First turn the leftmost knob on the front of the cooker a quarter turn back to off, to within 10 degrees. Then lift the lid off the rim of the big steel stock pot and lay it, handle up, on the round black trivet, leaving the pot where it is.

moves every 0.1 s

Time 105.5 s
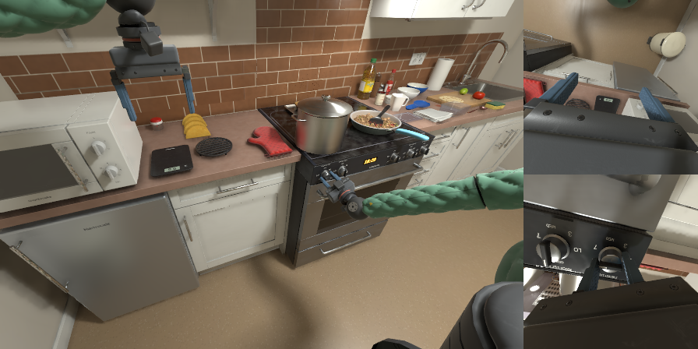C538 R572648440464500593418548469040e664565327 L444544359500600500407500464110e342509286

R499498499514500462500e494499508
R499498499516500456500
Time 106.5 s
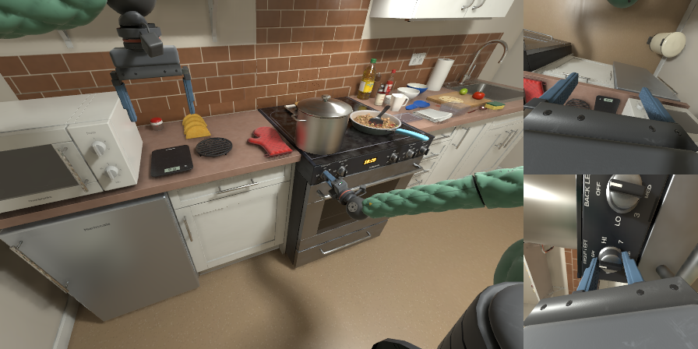C538 R572648440464499593538591515040e663564328 L444545359500600500407500464110e342509286

hold
hold
R499499499500500499515
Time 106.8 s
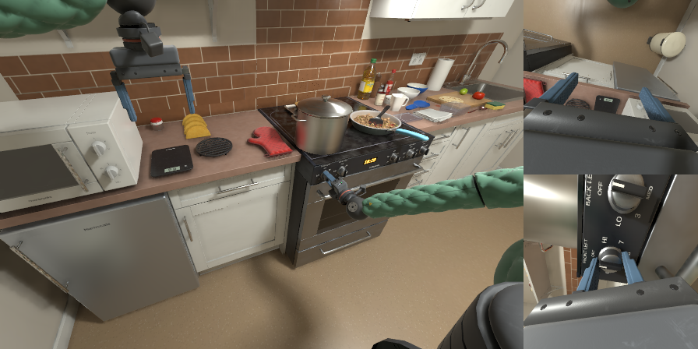C538 R572649440465499594539591515040e663564328 L444545359500600500407500464110e342509286

hold
hold
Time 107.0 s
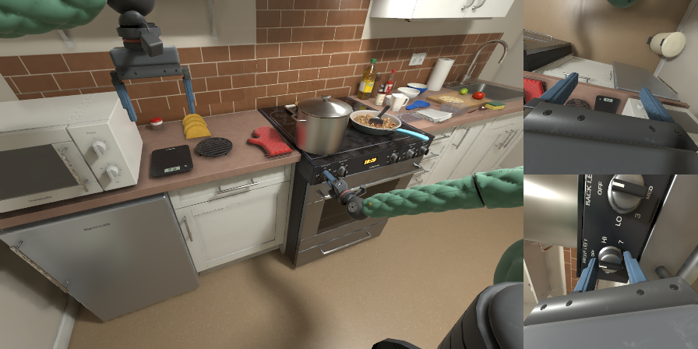C538 R572649440465499594539591515054e663564328 L444545359500600500407500464110e343509286

hold
hold
hold
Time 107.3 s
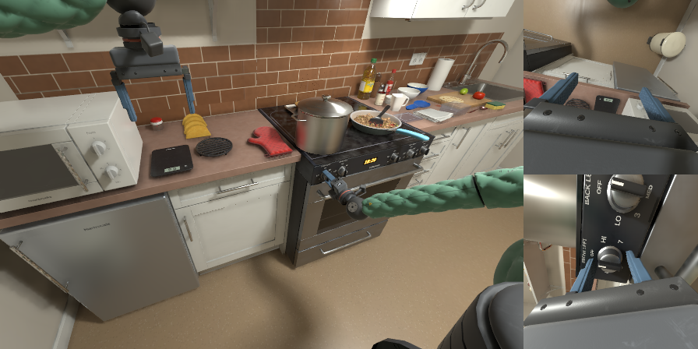C538 R572649440465500593539591515055e663564327 L444545359500600500407500464110e343509286

R501497494
R504497485
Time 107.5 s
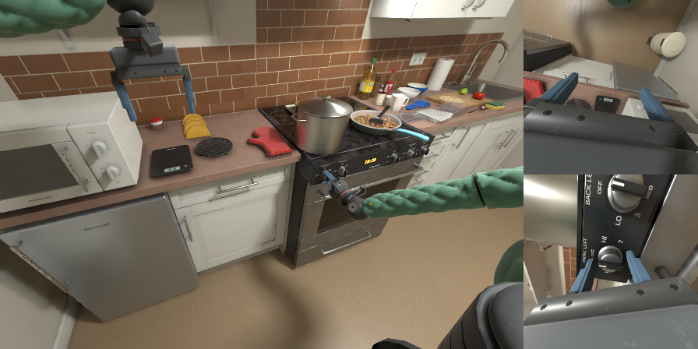C538 R572649439465500593539591515055e664564327 L444545359500600500407500464110e343509286

R509496477500502501500
R512493472499506502500
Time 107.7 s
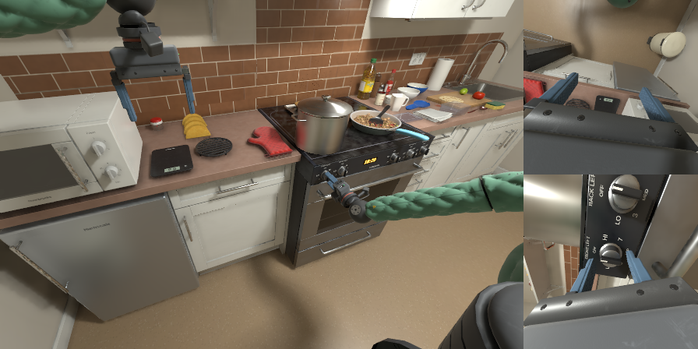C538 R574648434466500594539591515055e666564323 L444545359500600500407500464110e343509286

R512491474498510503520
R509489482498513504500
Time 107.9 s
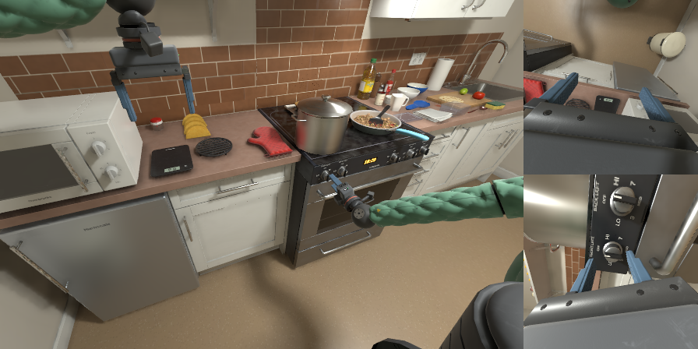C538 R576647429471500596538592511055e669563319 L444545359500600500407500464110e342509286

R507488488498514504500
R506488490497515504500
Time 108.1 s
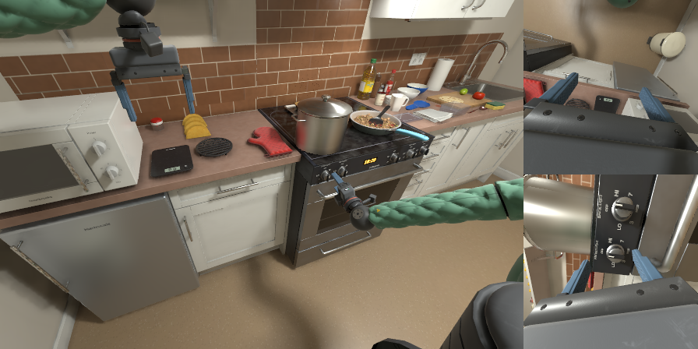C538 R578644426483502599536593505075e669563319 L444545359500600500407500464110e342509286

R506486491497515504500
R506483491497515504500
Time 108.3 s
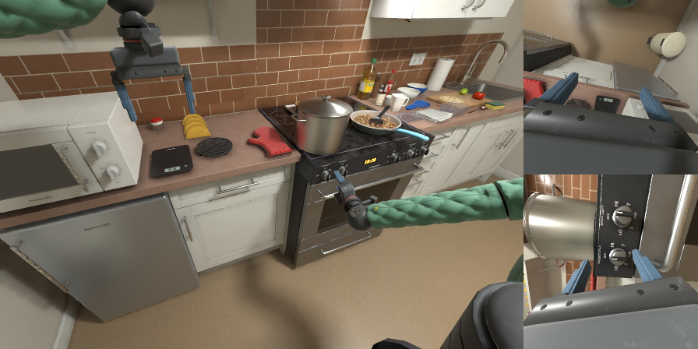C538 R579643425492503600534594499075e670563318 L444545359500600500407500464110e343509286

R506480491497515505500
R505478491497515505500
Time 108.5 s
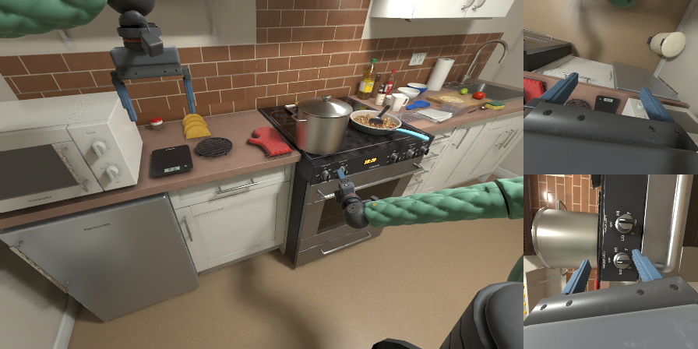C538 R581638422506507600529595492075e670562318 L444545359500600500407500464110e343509286

R505476492497516504500
R504473493497515504500
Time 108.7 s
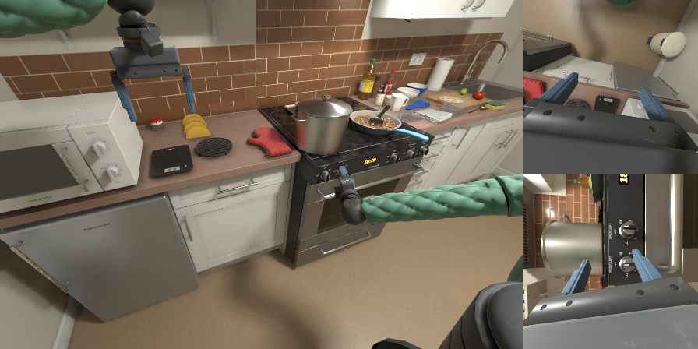C538 R582634421514509599525596488075e670562319 L444545359500600500407500464110e342509286

R504471494498515505500
R504468494498515505500e495494510
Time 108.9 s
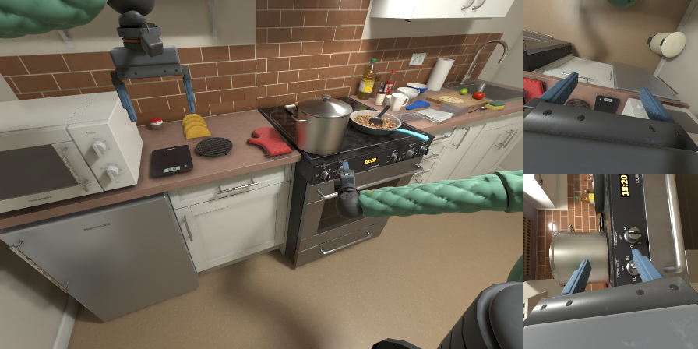C538 R583629420525512596521596483075e669561319 L444545359500600500407500464110e343509286

R502464495497514505500e494491511
R502461496498513505500
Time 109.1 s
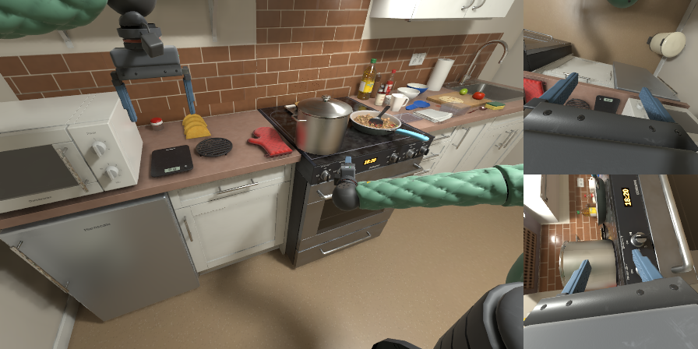C538 R584620419537516591513597478075e669560320 L444545359500600500407500464110e343509286

R501458498498513505500
R501456499498513505500
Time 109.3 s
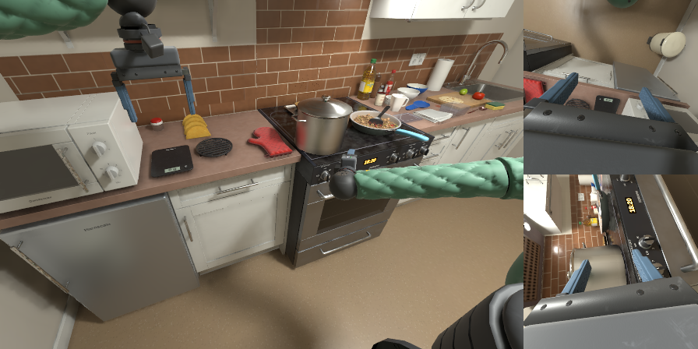C538 R585611418545519587507597475075e668558321 L444545359500600500407500464110e343509286

R500452501498512506500
R500450503499511506500
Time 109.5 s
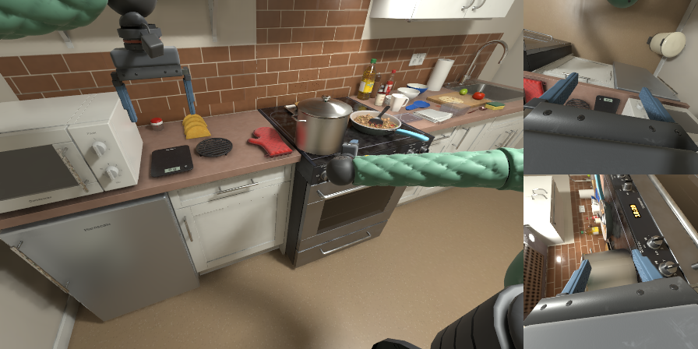C538 R585601419552523582500596473075e667556323 L444545359500600500407500464110e343509286

R499447505499511507500
R498448508499510508500e488487516
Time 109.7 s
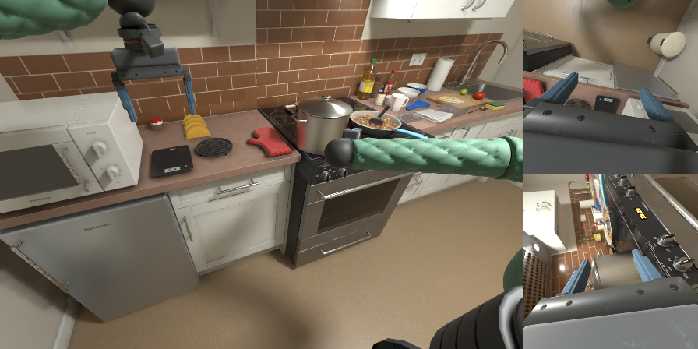C538 R585590420557527577493596472075e666554324 L444545359500600500407500464110e343509286

R496447512499509509500e487484518
R495449515499508510500
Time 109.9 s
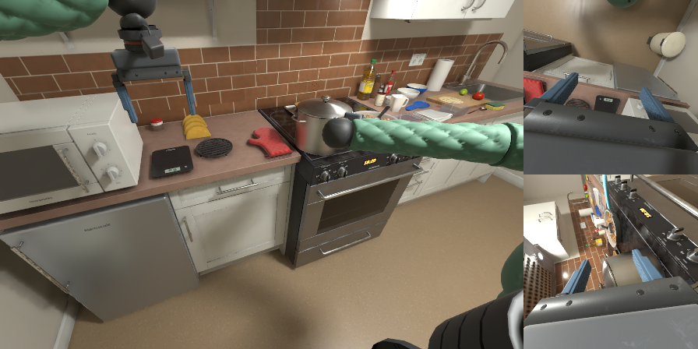C538 R584580423560532573484595472075e664551327 L444546359500600500407500464110e343509286

R495451517499508512500
R494454520498508513500
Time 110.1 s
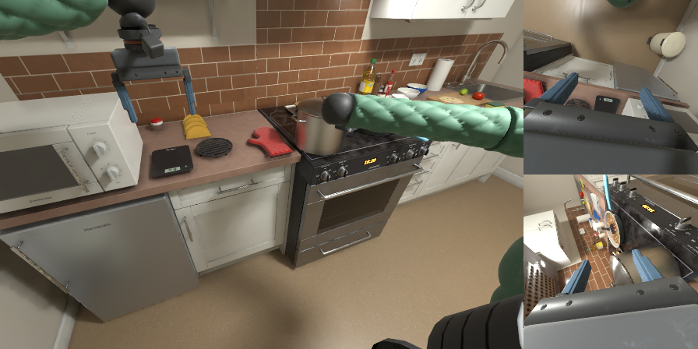C538 R584571426561537570476593472075e662548331 L444545359500600500407500464110e343509286

R493459524498507515500
R492463527499507517500e479485523
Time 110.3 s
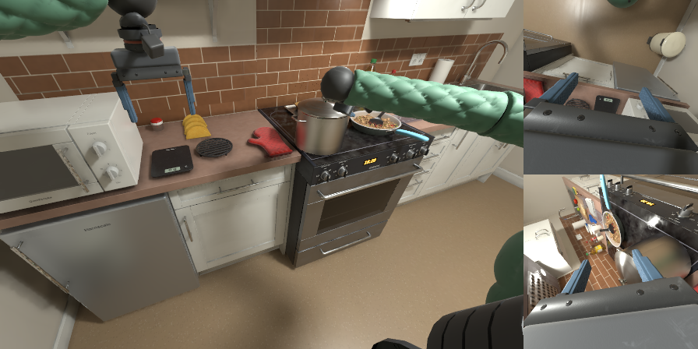C538 R582562431561545566465589472075e658546335 L444545359500600500407500464110e343509286

R491470529499508518500
R490475530498508520500
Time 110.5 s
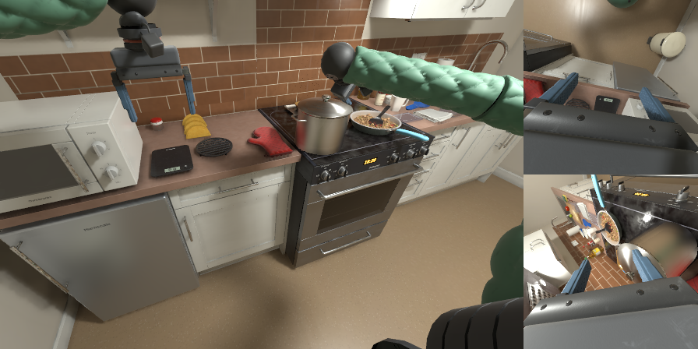C538 R581554437558553561451583473075e654542339 L444545359500600500407500464110e343509286

R490483532497509521500
R490490533497510522500
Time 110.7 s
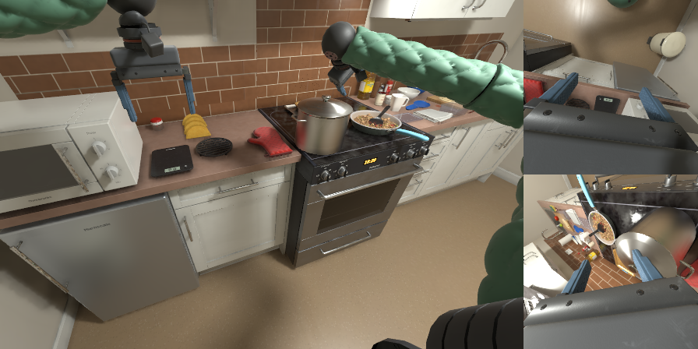C538 R578549447551566555433571476075e650540343 L444545359500600500407500464110e343509286

R490496533497510523500e475495523
R490501533496511523500
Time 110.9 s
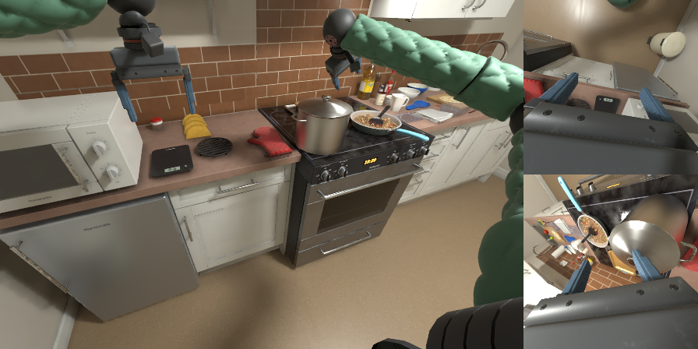C538 R576549454542576549420557480075e645539347 L445545359500600500407500464110e343509286

R490506532496511523500
R489511531495511522500
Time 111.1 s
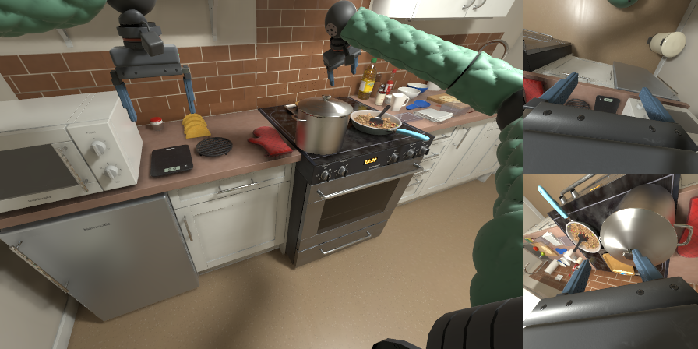C538 R574550462532585542410541486075e641539351 L445545359500600500407500464110e343508286

R489515531494512522500
R489518530494513522500
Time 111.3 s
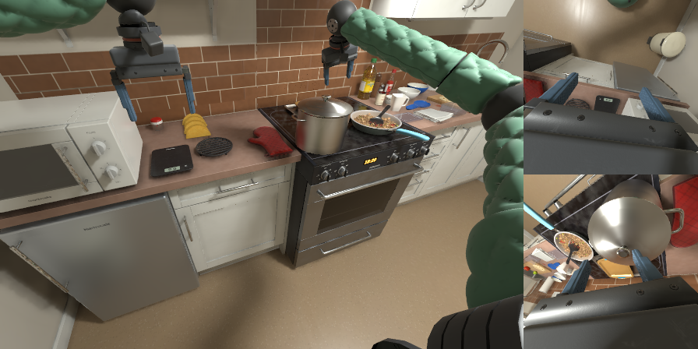C538 R571554469521591535403525493075e636540355 L445545359500600500407500464110e343508286

R491517526495511520500e478508517
R493514519496508516500
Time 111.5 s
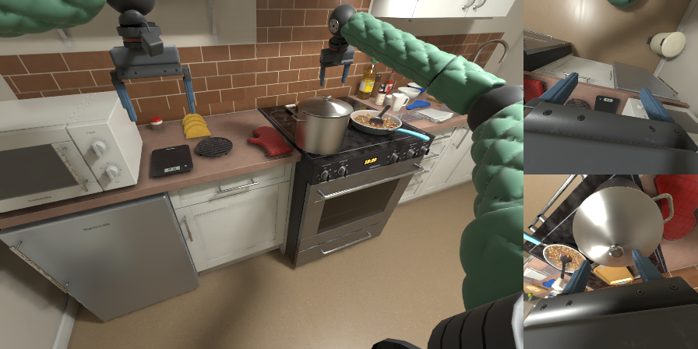C538 R570557474512595530401512499075e632542358 L445545359500600500407500464110e343508286

R496509511497506510500
R498503503
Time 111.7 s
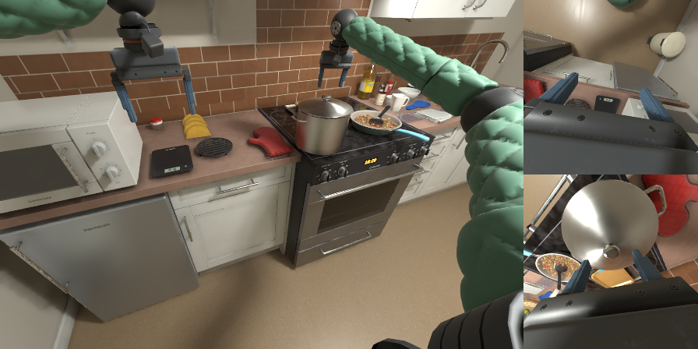C538 R569562478502597526400500506075e630544359 L445545358500600500407500464110e343509285

R498498499500500501500
hold
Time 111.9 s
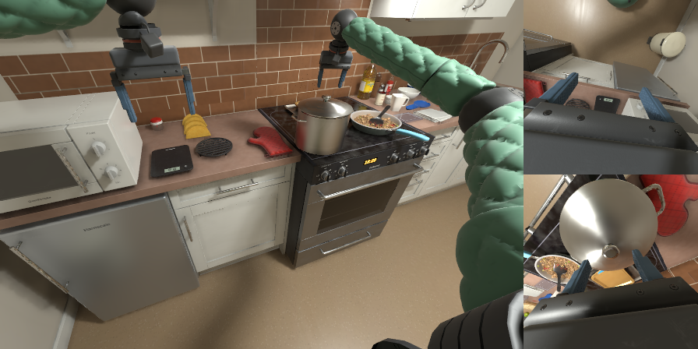C538 R568561479501597526400500506075e630544360 L445545358500600500407500464110e343509285

hold
hold
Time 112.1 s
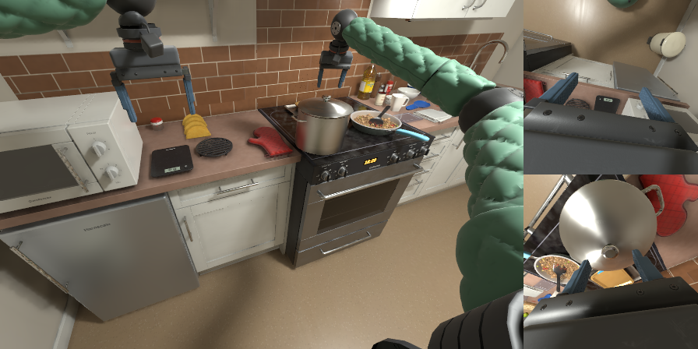C538 R568561479501597526400499506075e630544360 L445545359500600500407500464110e343509285

R501507504500500499487
R502516510
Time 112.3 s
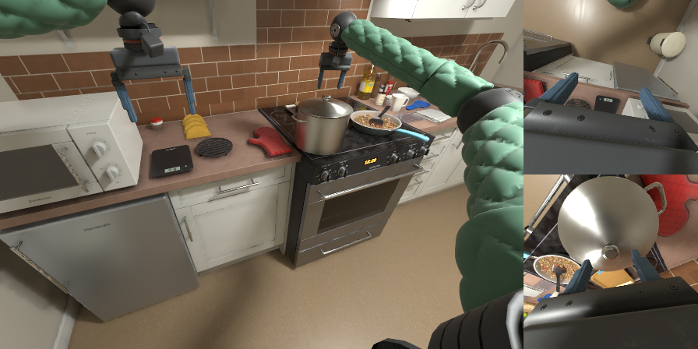C538 R569563480501597526400500506071e630544360 L445545359500600500407500464110e343509286

R502525512
R502527510
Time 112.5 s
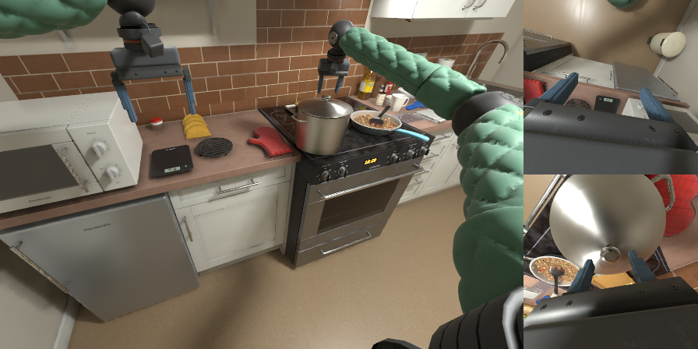C538 R569570484502597526400500506062e628546361 L445545359500600500407500464110e343509286

R501523507
R501515503
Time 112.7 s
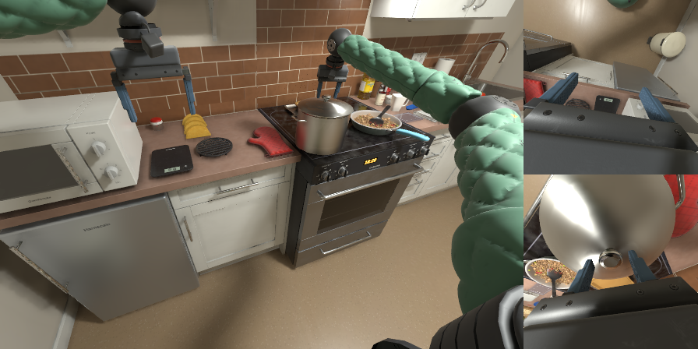C538 R570575485502597525400500506062e628549361 L445545359500600500407500464110e343509285

R500506500
hold
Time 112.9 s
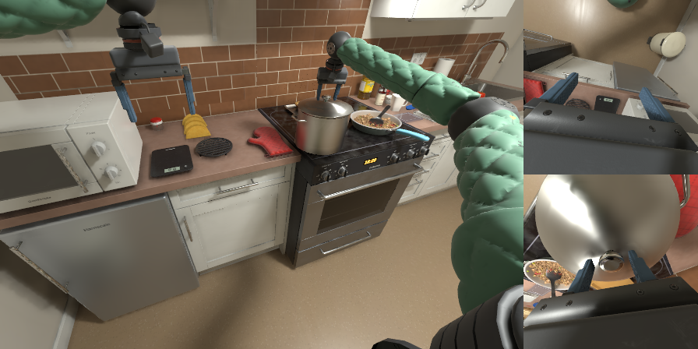C538 R570577485502597526400500506062e628550361 L445545358500600500407500464110e343509285

hold
R499498499500500500460
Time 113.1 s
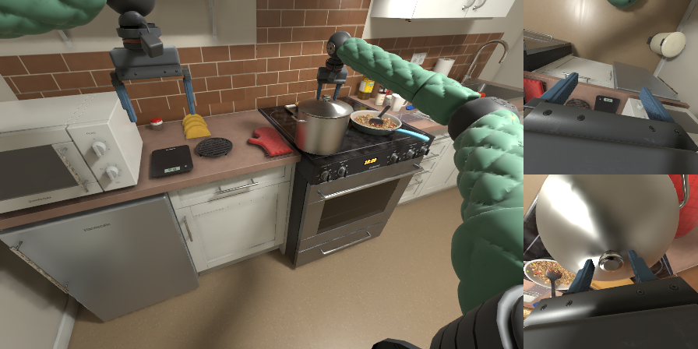C538 R570577485502597526400500506062e628550362 L445545358500600500407500464110e343509285

R499498499500500500460
R499498498500500500460
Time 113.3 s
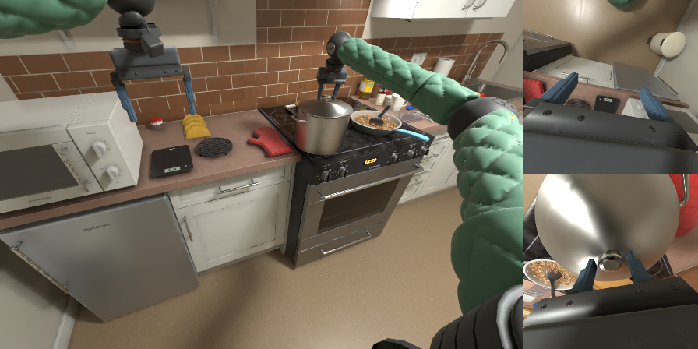C538 R570577486502597526400500506043e628550362 L445545359500600500407500464110e343509285

R499498498501500500460
R500498498501500500490
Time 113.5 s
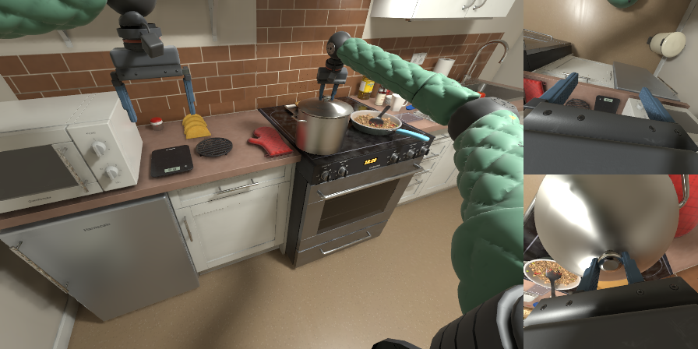C538 R570577485502596526400500506040e628550361 L445545359500600500407500464110e343509285

R500498498500500500490
R499498498500500500490
Re491497506
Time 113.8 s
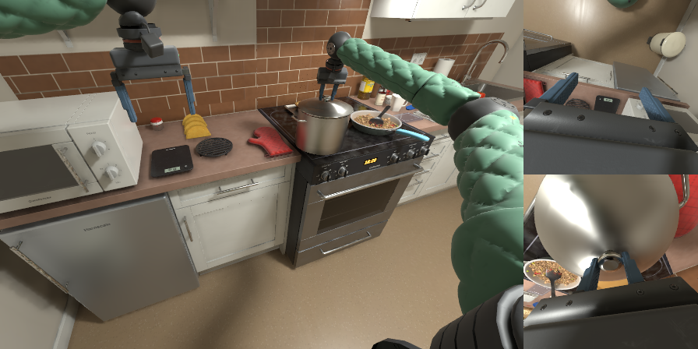C538 R570577485502597526400500506040e628550361 L445545359500600500407500464110e343509285

hold
hold
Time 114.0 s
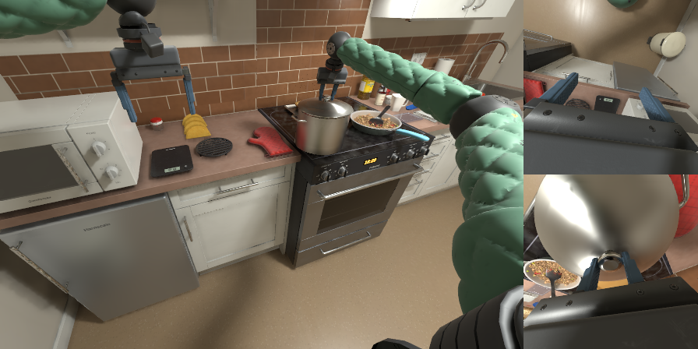C538 R570577485502597526400500506040e628548361 L445545359500600500407500464110e343509286

hold
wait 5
R499489498
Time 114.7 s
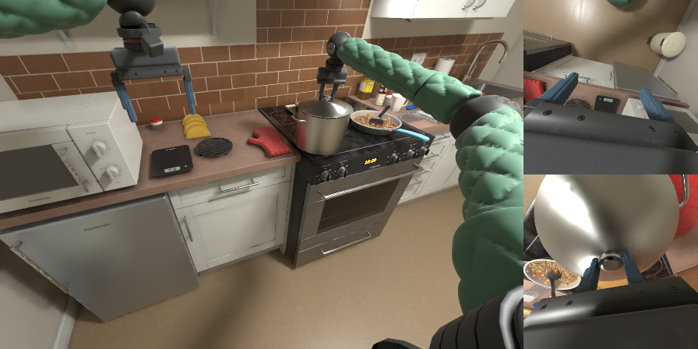C538 R570577485502597526400500506040e628548361 L445545359500600500407500464110e343509285

R498480498
R494469497
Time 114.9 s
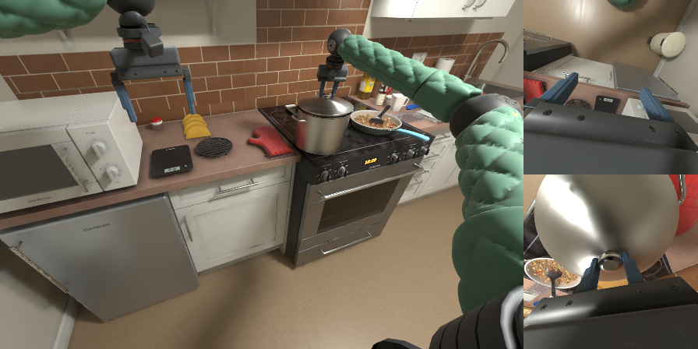C538 R569573485502597526400500506040e628547361 L445545358500600500407500464110e343509285

R490464497
R486470497
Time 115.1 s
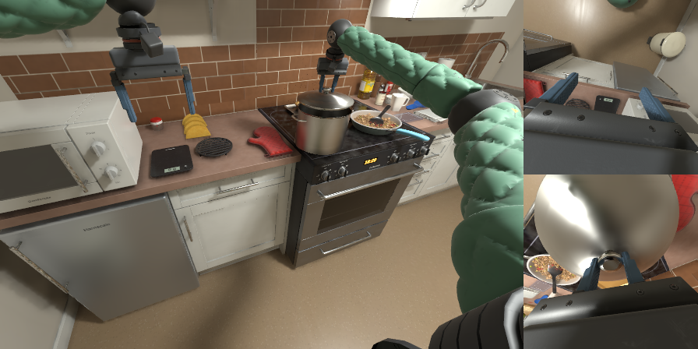C538 R567566485502597526400500506040e626545362 L445545358500600500407500464110e343508285

R486481497
R492492498
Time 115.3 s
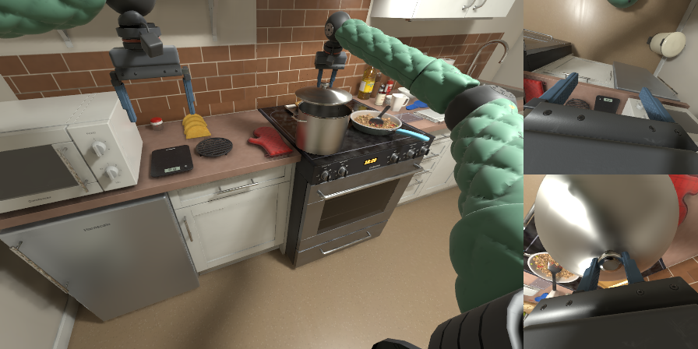C538 R565562485502597526400500506040e624543364 L445545358500600500407500464110e343509285

hold
R500497498
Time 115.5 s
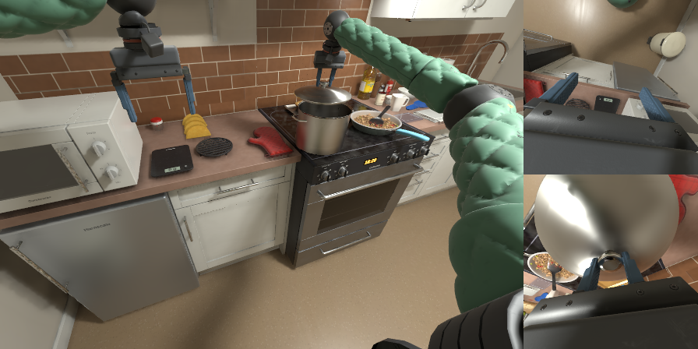C538 R564562485502597526400500506040e624543364 L445545358500600500407500464110e343508285

hold
hold
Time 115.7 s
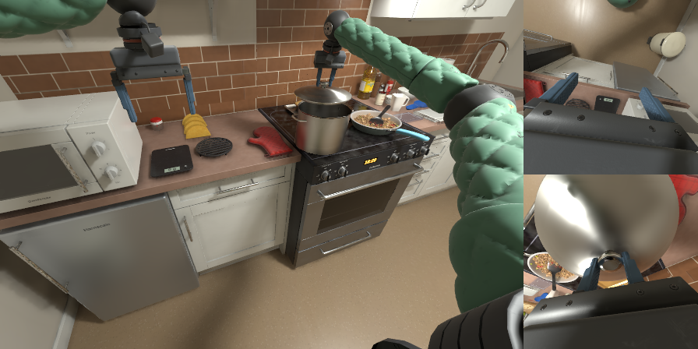C538 R564562485502597526400500506040e624543363 L445545358500600500407500464110e343508285

hold
hold
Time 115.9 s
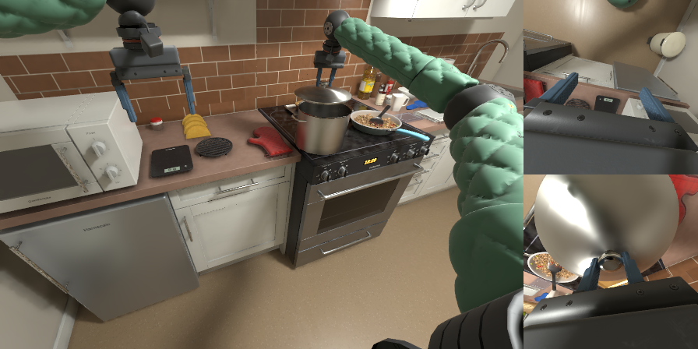C538 R564562485502597526400500506040e623543364 L445545358500600500407500464110e343508285

R498497498
hold
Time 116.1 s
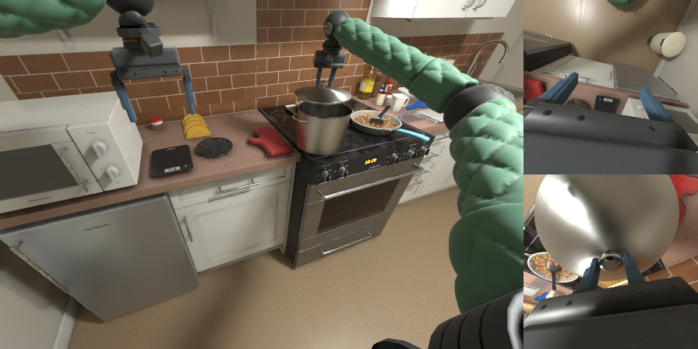C538 R564562485502597526400500506040e624543364 L445545358500600500407500464110e343509285

hold
hold
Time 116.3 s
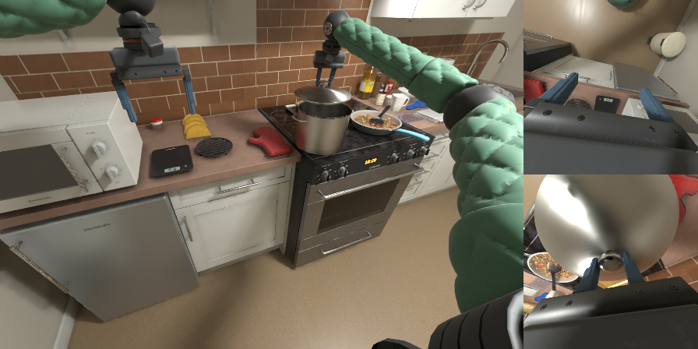C538 R564562485502597526400500506040e624543364 L445545358500600500407500464110e343509285

R490496497
R478496496
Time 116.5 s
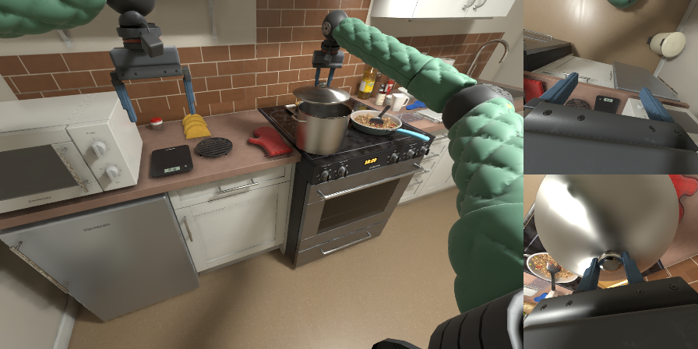C538 R561562484501597526400500506040e623543364 L445545358500600500407500464110e343509285

R463497495e474497515
R455497495
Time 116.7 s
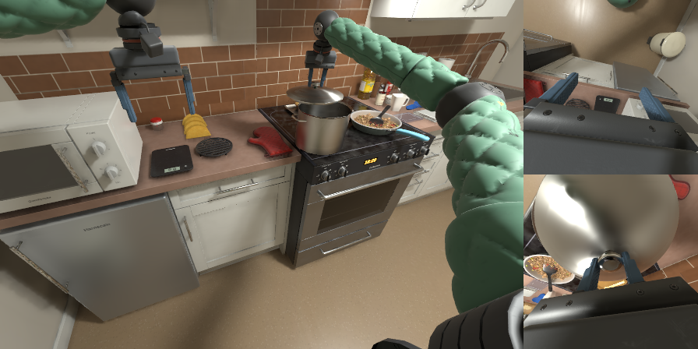C538 R555562484502597526400500506040e619543366 L444545358500600500407500464110e343509285

R449496495
R448496494
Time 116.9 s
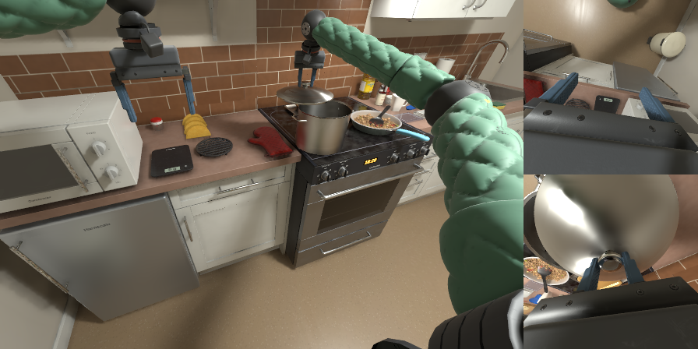C538 R541562483502597526400500506040e614542369 L445545358500600500407500464110e343509285

R448497494 L500498498
R449497494e460498517
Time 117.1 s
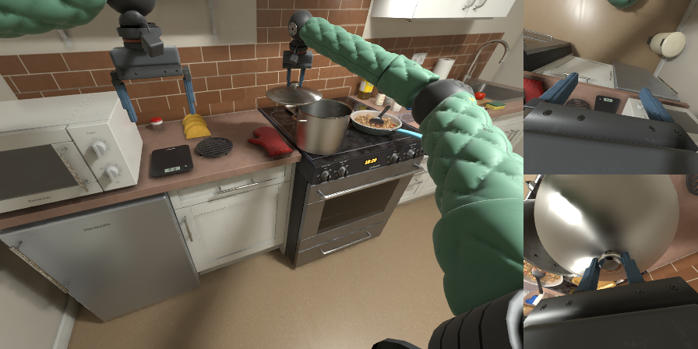C538 R530562482502597526400500506040e608542372 L445545358500600500407500464110e343508285

R450497495e460497515
R448496494e458498515
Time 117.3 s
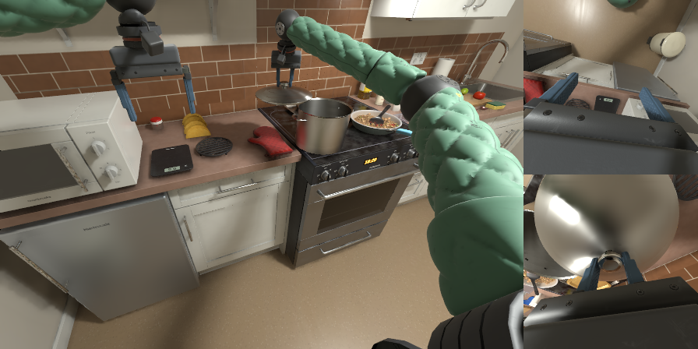C538 R519562481502597526400500506040e601541374 L445545358500600500407500464110e343508285

R448497494e455499515
R448499494e455501513
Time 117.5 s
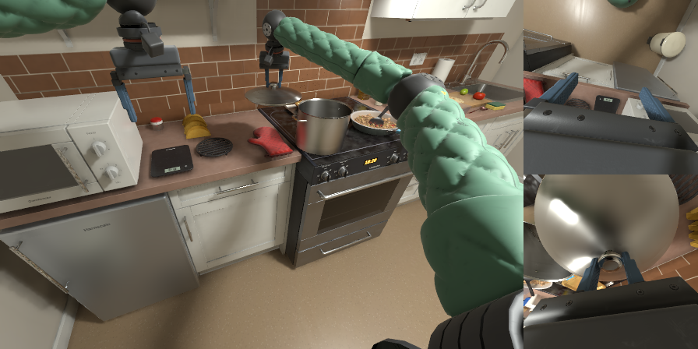C538 R508562480502597526400500506040e594540377 L445545358500600500407500464110e343508285

R449503495e453503513
R450505495e454503511
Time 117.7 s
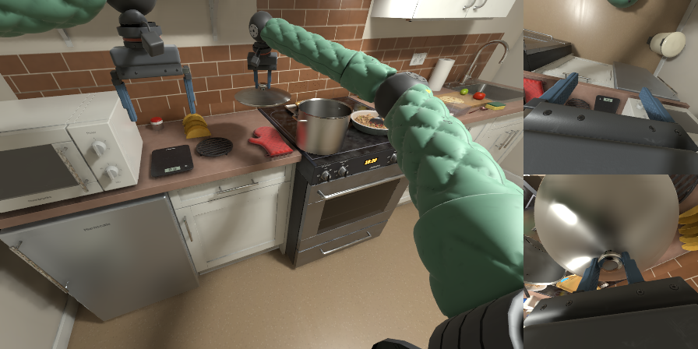C538 R499563480502597526400500506040e587540379 L445545358500600500407500464110e344508285

R452510494e453506511
R453513494e454508509
